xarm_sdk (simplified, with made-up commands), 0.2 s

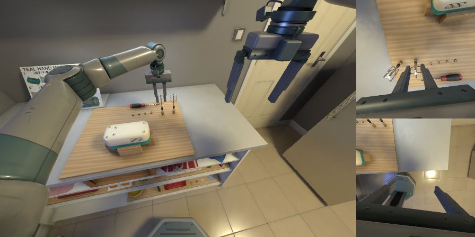R 451 -226 1193, 0 0 -100, 0 -100 0, 128. L 731 101 994, 0 0 -100, -20 98 0, 34. Base. Camera 139 -1 1401, 73 0 -69, 0 -100 0
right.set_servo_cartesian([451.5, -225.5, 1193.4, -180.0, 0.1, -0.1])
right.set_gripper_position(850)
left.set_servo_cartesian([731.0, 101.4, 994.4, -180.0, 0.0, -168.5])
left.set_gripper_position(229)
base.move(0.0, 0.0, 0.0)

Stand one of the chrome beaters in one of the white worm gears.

right.set_servo_cartesian([451.5, -225.6, 1193.3, -180.0, 0.1, -0.1])
left.set_servo_cartesian([731.1, 101.8, 998.9, -180.0, -0.1, -168.6])
left.set_gripper_position(2)
